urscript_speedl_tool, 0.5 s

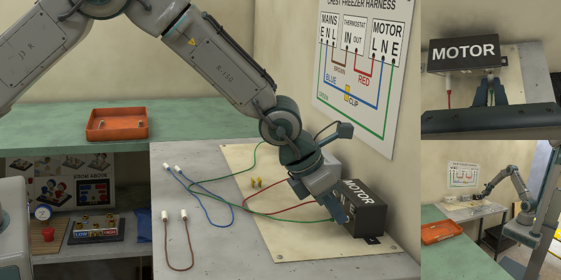R 237 398 728, 54 84 7, 14 -1 -99, 10. Camera 444, 0 33 95, 100 0 0

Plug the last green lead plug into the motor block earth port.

speedl(in_tool([0.006, -0.001, 0.004, 0.00, 0.00, 0.00]), a=5)
rq_move(254)
